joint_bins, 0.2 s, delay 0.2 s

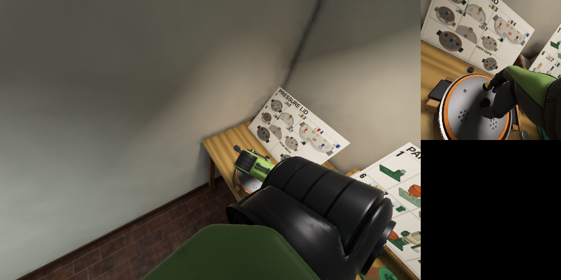R joints -27 36 116 -105 122, 229 -417 105, 1 -1 -100, -34 -94 1, 47, tips 15 16 125, 23 78 126, 6 78 126, -10 40 66. Torso joints 907. Base. Head -37 54. Camera 108 -44 812, 46 -35 -81, -61 -80 0

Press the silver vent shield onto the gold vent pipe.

119 127 135 122 160 127 128 128 128 128 128 128 128 128 128 128 128 128 128 128 128 128 128 128
